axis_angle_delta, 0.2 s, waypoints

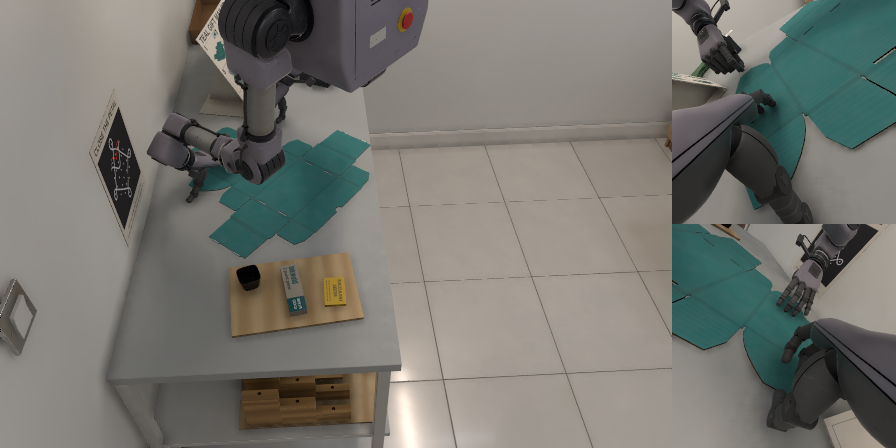R 433 -143 15, 1 16 -99, 3 99 16, 21, tips 16 21 108, 23 71 109, 5 44 74, -11 40 66, -27 38 59. L 391 149 -7, 0 0 -100, -4 100 0, 96, tips 16 38 106, 29 -133 103, 5 -136 102, -19 -133 102, -45 -124 83. Base. Camera -674 860 1110, 45 -53 -72, -77 -64 -2

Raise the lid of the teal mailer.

right position: 0.0 -0.1 0.0; rotation: -0.57 0.82 0.03 0.1; gripper: 2.1; thumb: 0.0 0.0 0.0; index: 0.0 0.0 0.1; middle: 0.0 0.0 0.0; ring: 0.0 0.0 0.0; little: 0.0 -0.1 0.1
left position: -0.2 0.0 -0.6; rotation: 0.93 0.26 0.26 1.3; thumb: 0.0 0.0 0.0; index: 0.0 0.1 0.1; middle: 0.0 0.5 0.6; ring: 0.0 0.1 0.1; little: 0.0 -0.1 -0.1
base: 0.0 0.0 0.0
